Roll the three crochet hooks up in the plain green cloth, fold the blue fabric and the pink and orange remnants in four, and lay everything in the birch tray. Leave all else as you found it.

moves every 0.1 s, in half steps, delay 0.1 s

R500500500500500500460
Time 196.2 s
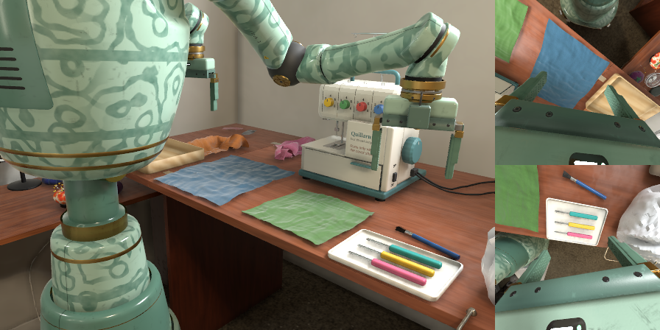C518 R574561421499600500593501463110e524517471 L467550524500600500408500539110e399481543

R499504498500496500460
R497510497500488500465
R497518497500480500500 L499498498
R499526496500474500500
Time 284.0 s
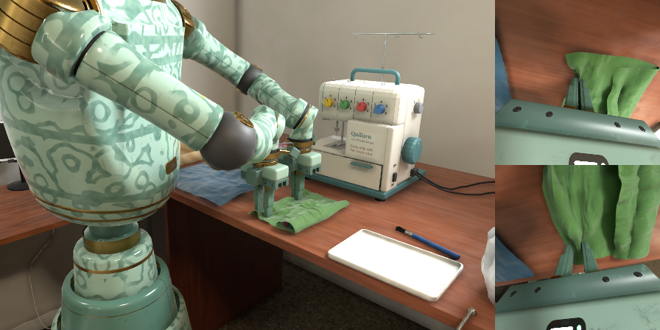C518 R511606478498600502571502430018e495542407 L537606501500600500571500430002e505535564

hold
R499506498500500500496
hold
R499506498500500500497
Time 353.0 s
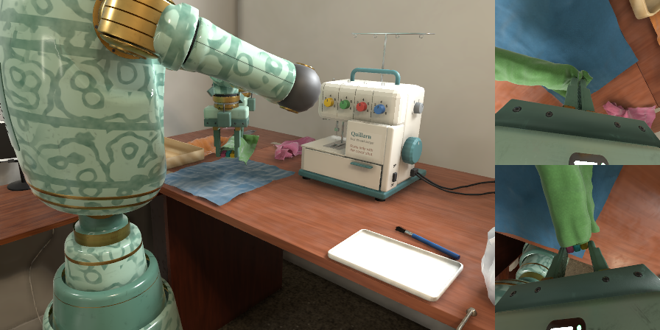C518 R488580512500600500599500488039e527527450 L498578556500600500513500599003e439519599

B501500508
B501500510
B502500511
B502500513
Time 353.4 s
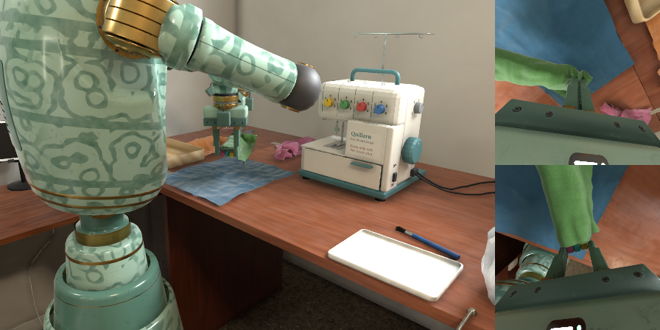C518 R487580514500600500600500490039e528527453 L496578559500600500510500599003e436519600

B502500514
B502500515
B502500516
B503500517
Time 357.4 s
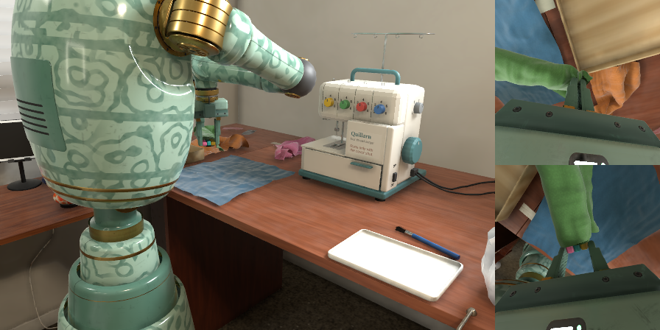C518 R473580541500600500596500527039e532527499 L464579586500600500473500596003e394519602

hold
B500500501
B500500503
B501500506
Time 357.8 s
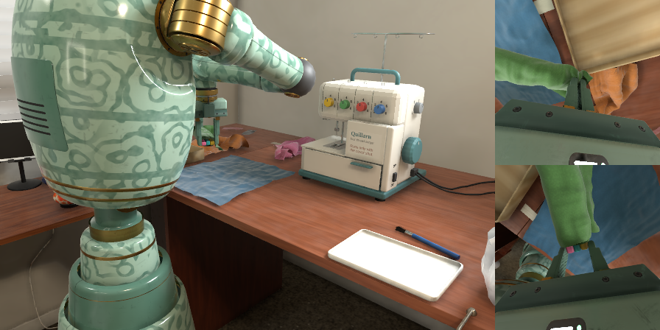C518 R472580542500600500596500528039e532527500 L464578586500600500472500596003e393519602

B501500508
B501500510
B502499512
B502499514
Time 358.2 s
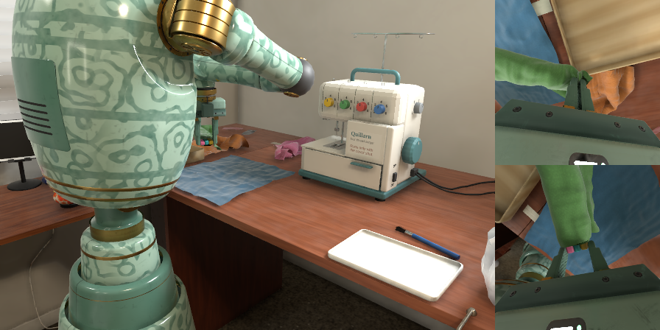C518 R471580543500600500595500530039e532527502 L461579587500600500470500595003e391519601

B502500515
B503500516
B503500517
B502500517
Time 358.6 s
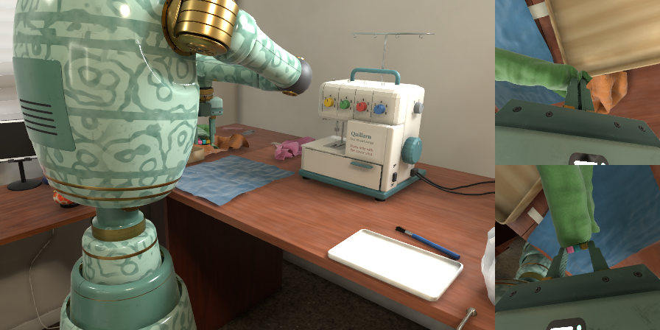C518 R468580546500600500594500535039e531527509 L456578590500600500465500594003e384519600

B502500517
B503500516
B503500515
B502500514
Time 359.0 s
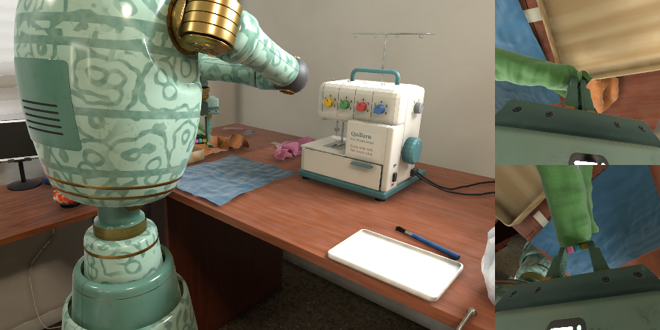C518 R465580549500600500592500540039e530527515 L451578592500600500461500592003e379519599

B501500512
B501500510
B501500507
B501500505
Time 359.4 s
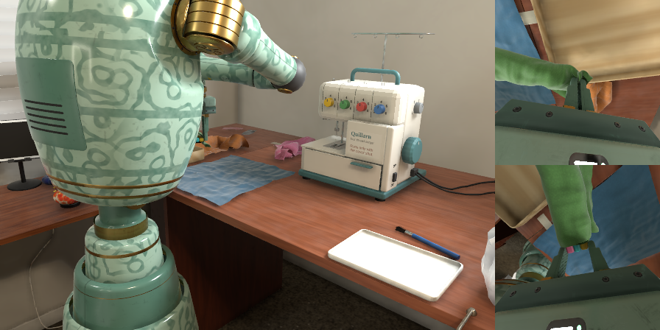C518 R463580551500600500590500543039e529527519 L448578593500600500458500591003e375519598

hold
B500500502
B500500503
B501500505
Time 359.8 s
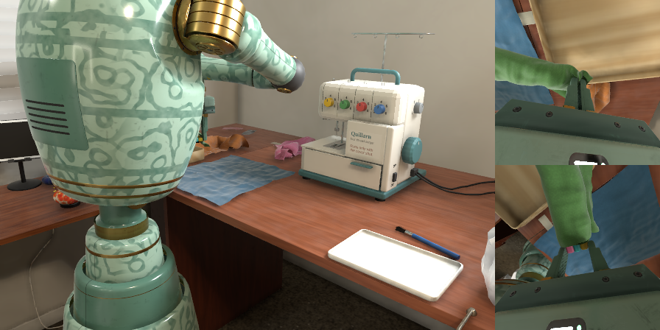C518 R463580551500600500590500543039e529527520 L447578594500600500457500590003e375519598

B502500507
B502500510
B502500512
B502500514
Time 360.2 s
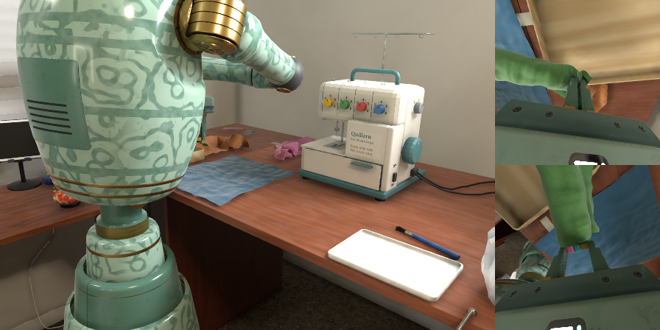C518 R461580553500600500589500546039e528527523 L444579595500600500455500589003e372519597

B502500515
B502500516
B502500517
B502500517
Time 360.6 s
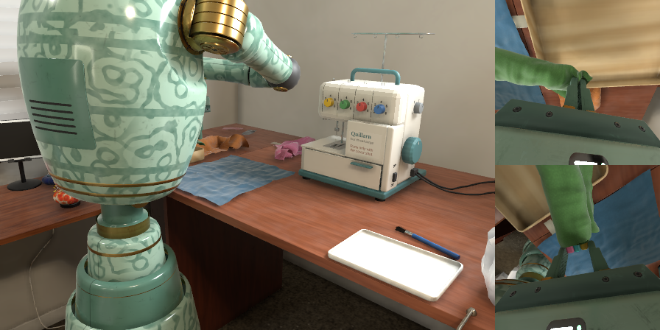C518 R458580555500600500587500550039e526527529 L439578596500600500451500587003e366519595

B503500517
B503500516
B502499515
B502500514
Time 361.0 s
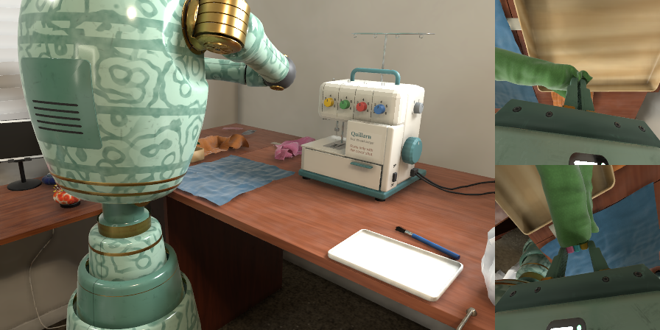C518 R455580557500600500585500553039e525527533 L435578598500600500447500585003e363519593

B502500513
B502500511
B501500508
B501500505
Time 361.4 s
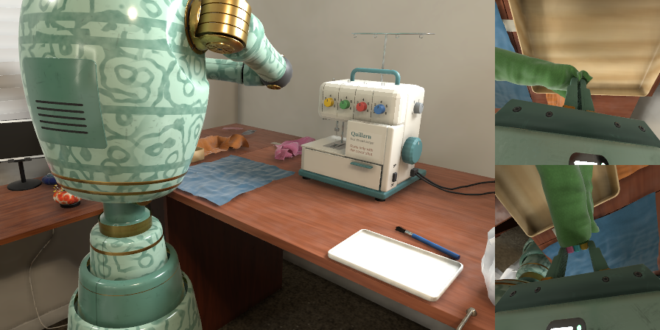C518 R452580559500600500582500557039e523527538 L430579599500600500443500582003e358519591

B500500503
hold
B500500502
B501500505
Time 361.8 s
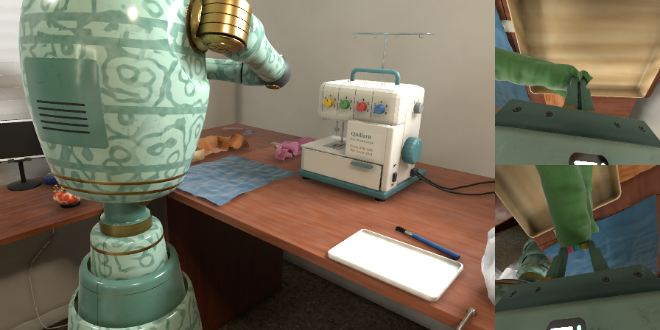C518 R452580559500600500582500558039e522527539 L429578599500600500443500582003e357519590

B501500508
B502500509
B502500511
B502500513
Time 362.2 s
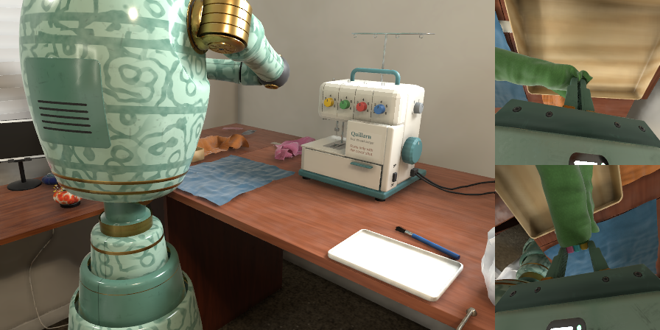C518 R450580560500600500580500559039e521527542 L427578599500600500441500580003e355519589

B502500515
B502500516
B502500517
B503500517
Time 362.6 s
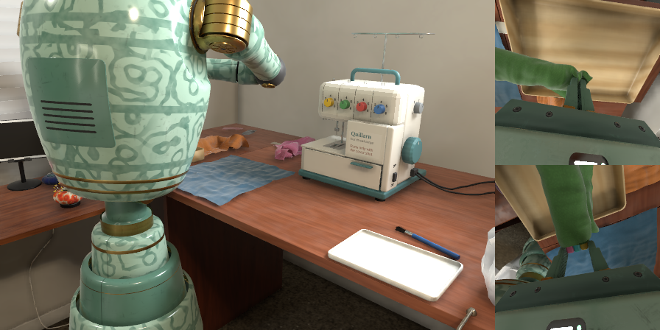C518 R447580562500600500578500563039e518527547 L422578600500600500437500578003e350519586

B503499517
B502499516
B502500516
B502500514
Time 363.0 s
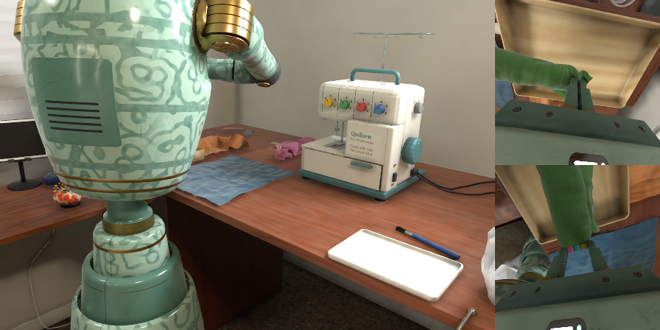C518 R443580564500600500574500567039e515527553 L416578600500600500433500574003e345519583

B502500513
B502500510
B501500508
B501500506
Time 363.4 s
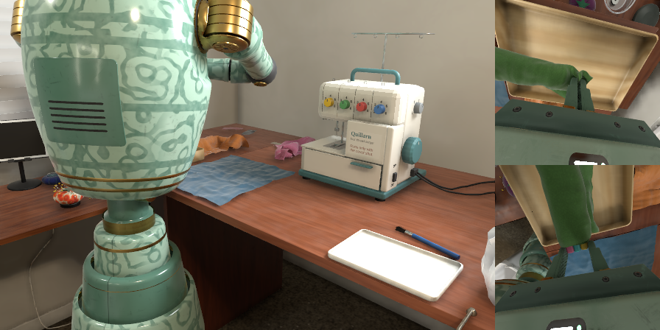C518 R441580565500600500572500569039e513527556 L412578600500600500431500572003e342519581

hold
B500500502
B500500505
B501500509
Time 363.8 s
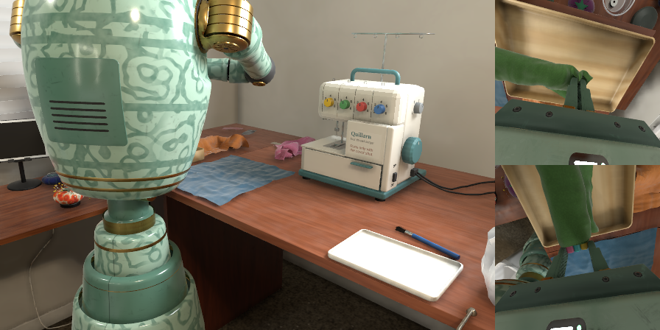C518 R440580565500600500571500570039e512527557 L411579600500600500430500571003e341519580

B502500512
B502500512
B502500508
hold
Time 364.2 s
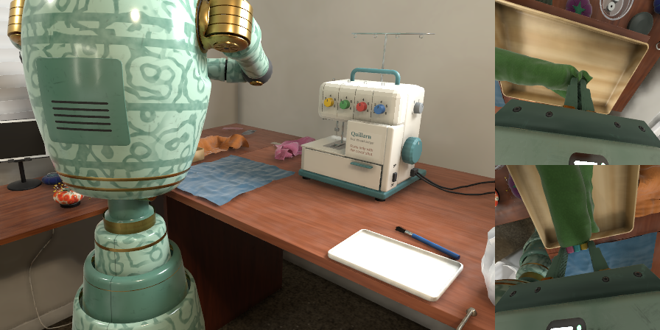C518 R437580566500600500569500573039e510527561 L407579601500600500428500569003e338519578

hold
hold
hold
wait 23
R497502500495500504500 L497502500495500504500
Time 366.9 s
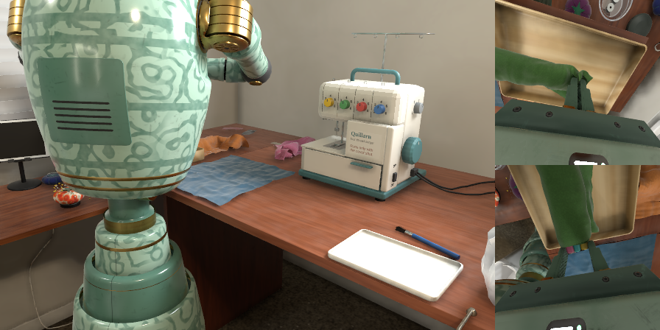C518 R437580566500600500569500573039e510527561 L407578601500600500427500569003e338519578

R493506501491500508500 L492506499489500509500
R488510502488500513500 L487510500485500516500
R486512502485502516500 L486512502481500518500
R486512502481502518500 L486512502480502520500
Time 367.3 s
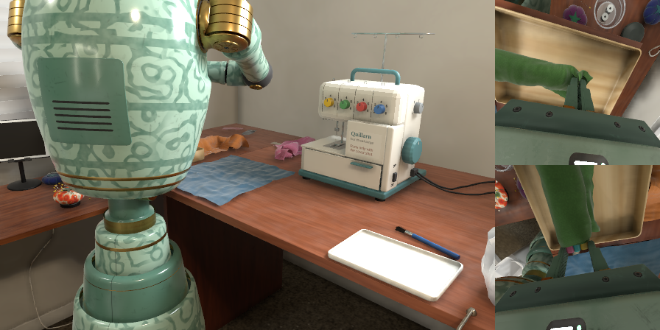C518 R435582567491599491568513572039e511531558 L405581601490599489428500569003e343518581

R486512502481500518500 L483512501480502520500
R486512502483500517500 L483512501480500520500
R484512500483502517500 L484512500480500520500
R484512500481502518500 L484512500480502520500
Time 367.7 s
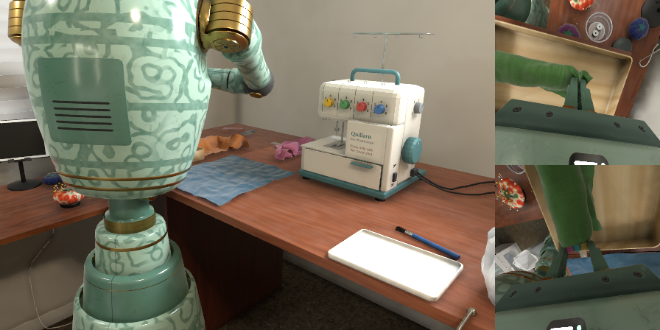C518 R431585567479595477566531568039e512537555 L401583601476594475428500569003e351517584

R486510502483502520500 L484510500480502520500
R486510502483500520500 L486510502480500520500
R487512500483500517500 L488512502481500521500
R491518502486500512500 L491518502483500517500
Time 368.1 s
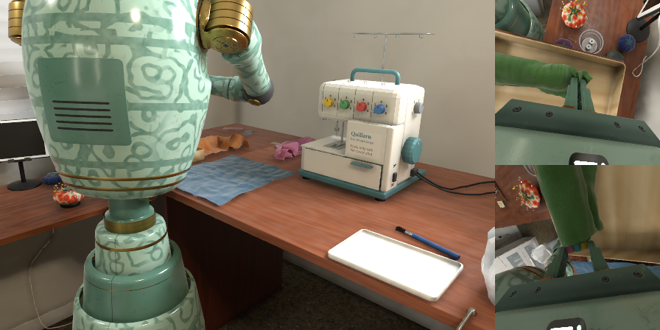C518 R429587568467588466561547563039e512541553 L398586602464585462428500570003e358517586

R497522505491500511500 L495524504488500513500
R501526507494502508500 L500528506491502511500
R508528509494502505500 L508528509494502508500
R516524513500500500500 L516524513498500501500
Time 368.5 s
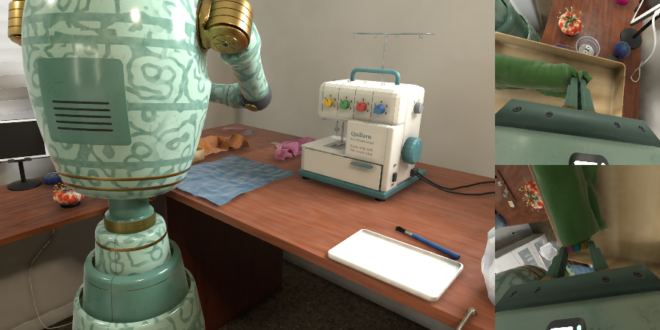C518 R428593569460582459558557559039e510545550 L398592603455577455429500570003e371521587

R521520519505500496500e500506494 L520520520505500496500
R522516523508500494500e500504497 L522516523506500495500
R524514525508500494500 L524516522506500495500
R526514525509500492500 L525514523509500492500
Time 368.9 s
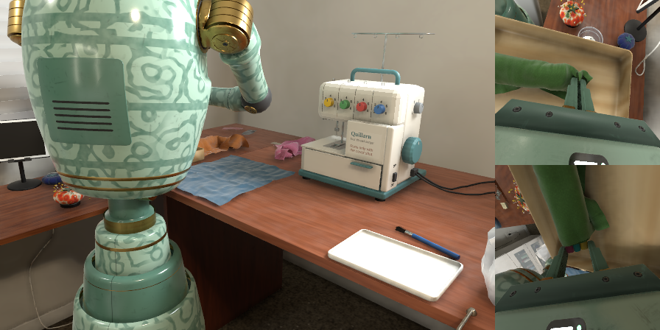C518 R433597574463585463560552561039e510546549 L403596608458579456429500570003e378525585

R525512523511500491500 L524512525512500490500
R522510523512500487500 L522512523515500484500
R522508523515500484500 L522512523520500480500
R522508523517500483500 L522510523522500479500
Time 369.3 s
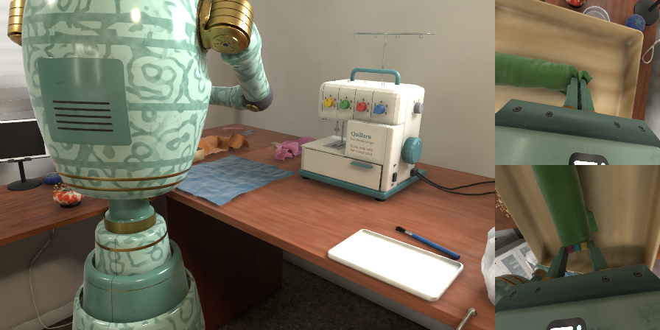C518 R438600579471591471564541565039e511544550 L408599613466588466429500570003e377526585

R521508522517500483500 L521508522522500479500
R520506520517500483500 L521508519522500479500
R517504517518500484500 L517506517522500479500
R514504514518500484500 L514506514520500480500
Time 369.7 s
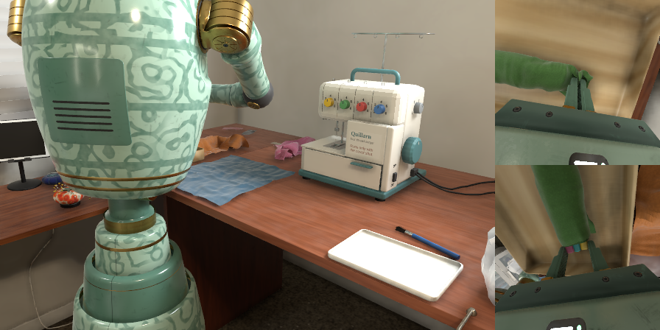C518 R443602584483597483568524569039e511543551 L412601618480596480429500570003e370526585

R513506512517500483500 L513506512520500480500
R513506512519500482500 L513506512522500479500
R513504512517500483500 L513506512520500480500
R511502509514500488500 L511504509515500484500
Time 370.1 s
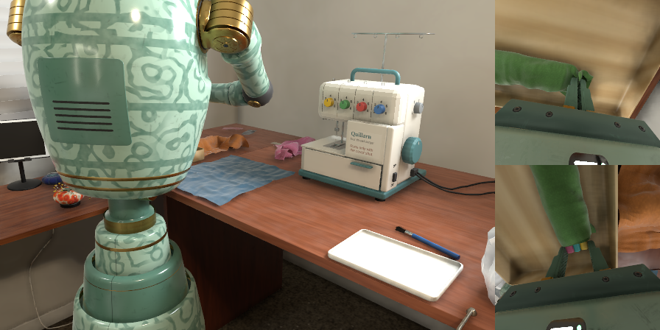C518 R445603587496600496570506571039e511542552 L415602621495600495429500570003e361528583

R506502508509500492500 L508500506511500488500
L503500503
L500500500502500499500
R502498499502500499500
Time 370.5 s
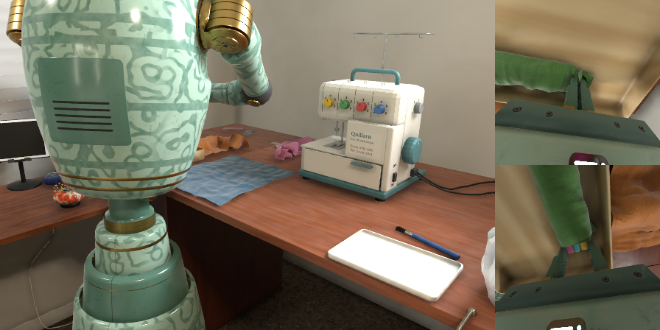C518 R446604588499600500570500571039e510541553 L416602622500600500429500570003e358529582

hold
hold
hold
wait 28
R500502500 L502502499
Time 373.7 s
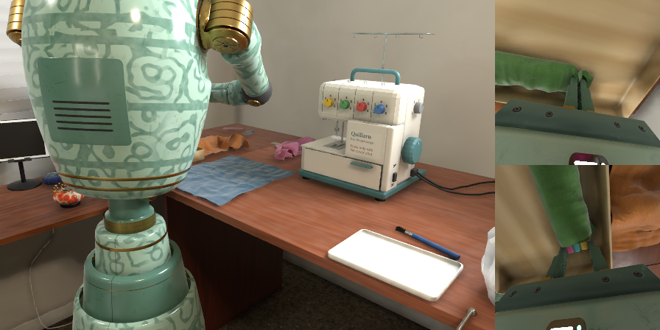C518 R446603588500600500570500571039e510541553 L416602622500600500429500570003e358529582

R500504500 L503504500
R501504502 L503506503
R503504500 L503506503
R503504500
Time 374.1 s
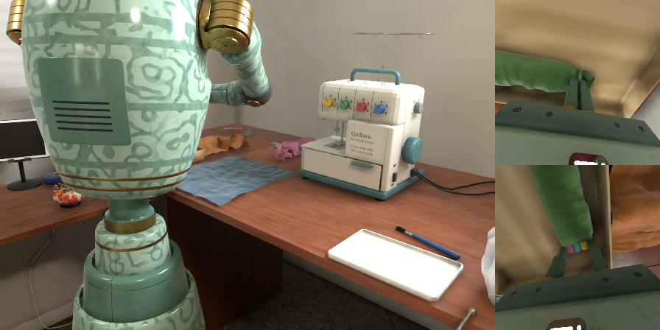C518 R447604588500600501570500571039e510542552 L417603622500600500429500570003e359529582

R501504502
R499498498
hold
hold
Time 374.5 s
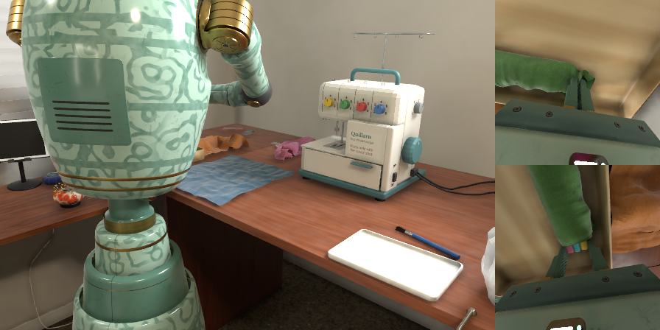C518 R447604588500600501570500571039e510542552 L417604622500600500429500570003e360530582

R500500500
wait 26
R500498500500500500510 L494500505500500500533
R500498500500500500508 L489500509
L486500512
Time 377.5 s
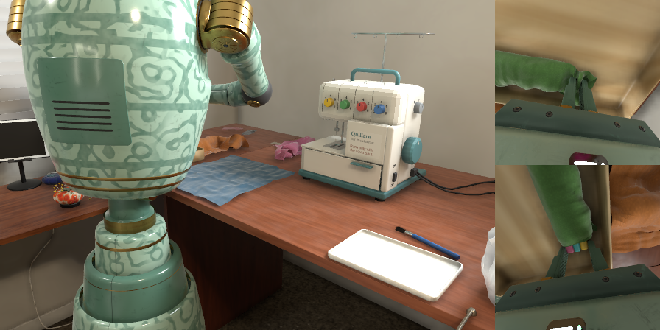C518 R447604588500600501570500571047e510542552 L416604623500600500429500570036e359529582

L488500510
R503498495503500503500 L492498506
R506498492506500508500 L497498503499498498500
R509498489510498512500 L501496502494498492500
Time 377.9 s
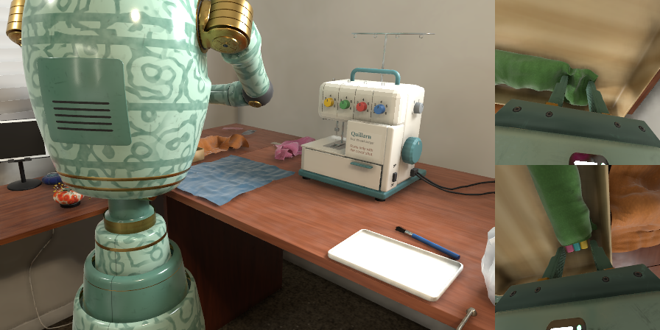C518 R447604587497600503570500571047e513542551 L414604625500600499429501570036e359529582

R511498488512498514500 L502494499486500483500
R511498488513500512500 L499492498482500479500
R509498489513500512500 L497492500478500477500
R509498489512500514500 L498492501476500475500
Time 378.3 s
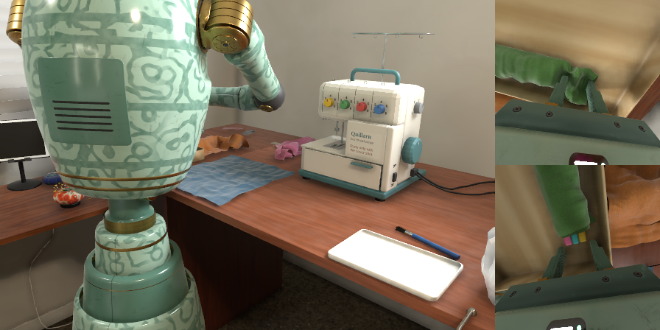C518 R449604585488598512570500572047e521545545 L414602625514598486430520569036e358530581

R509498492512500514500 L500492500478500477500
R505498493509500508500 L500492500480500480500
L498494501483500483500
R499500498500500500500 L497496500491500489500
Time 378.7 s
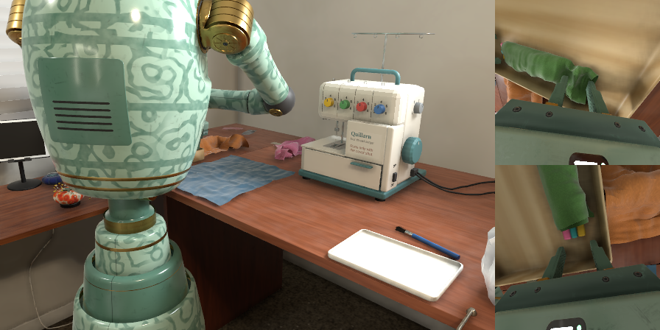C518 R451603584482597518570500571047e526546541 L414601625529591472435541564036e361531581

hold
hold
L502500499
R502500499500500500460
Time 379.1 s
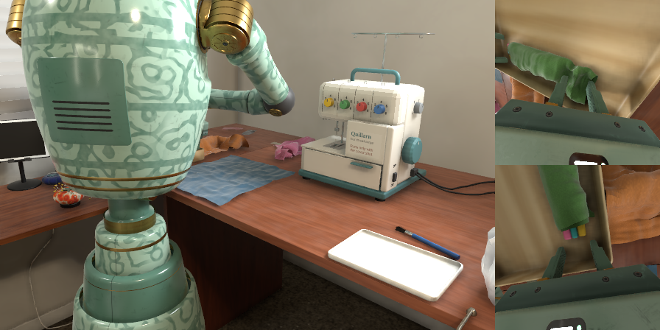C518 R451604584482597518570500572047e526546541 L414601625531591471435542564036e361532581

L500500500
hold
R500502500
hold
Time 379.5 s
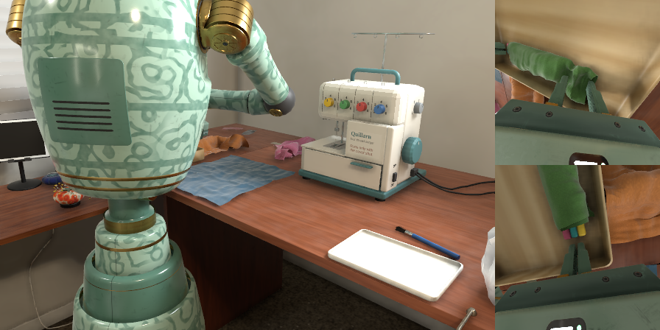C518 R451604584482597518570500572004e526547541 L414601625530591471435542564036e361532581

R497500500
R496498501
R494500505
R492500509
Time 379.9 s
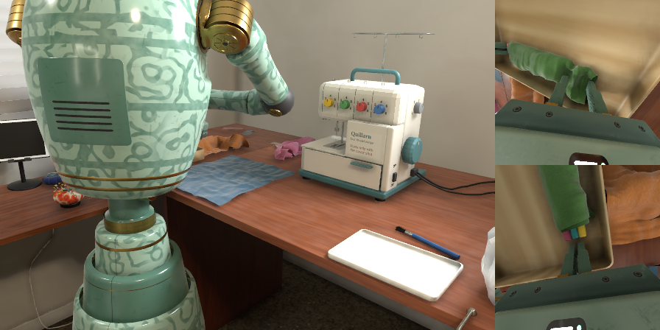C518 R450604585482597518570500572004e525547542 L414601625530591471435542564036e361532581

R489498509
R488498510
R488500510
R488498510
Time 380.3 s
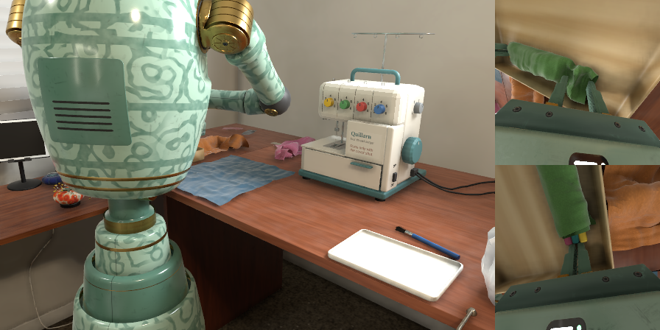C518 R448604587482597518570500572004e522547543 L414601625530591471435542564036e361532581

R488498510
R488498510
R491498511
R491498511
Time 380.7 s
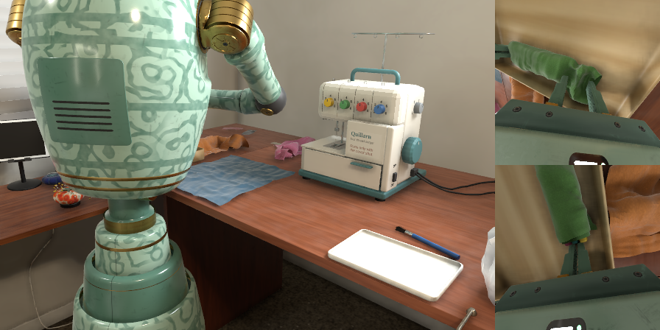C518 R445604589482597518570500572004e520546545 L414601625530591471435542564036e361532581

R491498508
R494498505
R497498503
hold
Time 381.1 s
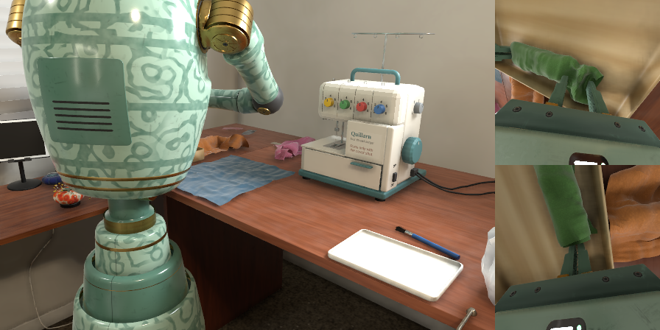C518 R444604591482597518570500572004e518546546 L414601625530591471435542564036e361532581

hold
R500500500504500505500 L499500498
R499500498508500509500 L499502498
R499500498512500511500
R498500501513500512500
